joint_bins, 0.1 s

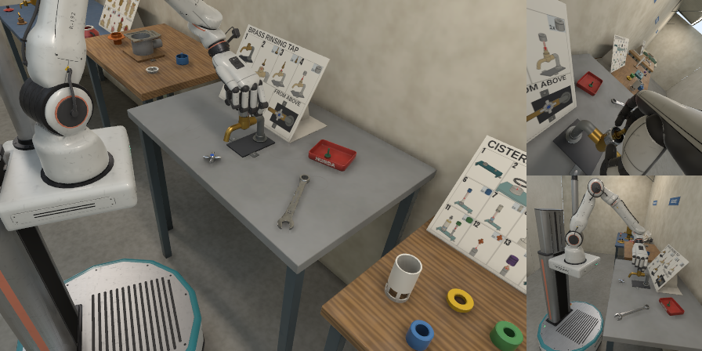R joints -32 17 116 -65 70 101, 542 140 971, 0 -3 -100, 51 -86 3, 25, tips 24 34 155, 24 99 156, 9 62 106, -14 57 94, -30 55 84. Torso joints 561. Base. Camera 223 -875 1570, 28 73 -62, 94 -33 4

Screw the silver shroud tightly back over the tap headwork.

134 118 142 121 96 118 41 128 128 128 128 127 128 128 128 128 128 128 128 128 128 128 128 128 128 128
